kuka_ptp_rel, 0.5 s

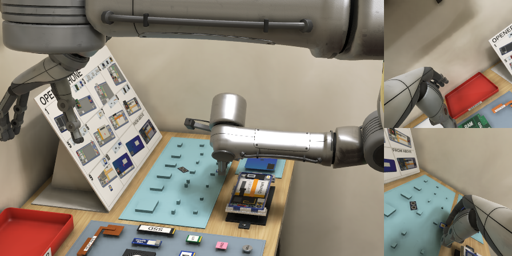R joints -2 16 -4 95 -23 -91 97, 454 -496 23, 10 -4 -99, -4 -100 3, 0, tips 18 39 123, 19 62 124, 7 47 75, -11 44 66. L joints 89 32 -83 85 -123 70 -100, 673 -26 310, 0 0 -100, -100 0 0, 104, tips 9 10 133, 25 -112 135, 6 -113 135, -11 -113 131. Torso joints 882. Base. Camera 195 876 736, 22 -89 -39, -97 -23 -2

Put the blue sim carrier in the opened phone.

R: PTP_REL {A1 -2.18, A2 -0.81, A3 -0.89, A4 7.67, A5 -1.25, A6 -5.40, A7 -0.50}
L: PTP_REL {A1 0.02, A2 0.12, A3 0.01, A4 0.20, A5 -0.02, A6 0.04, A7 0.09}
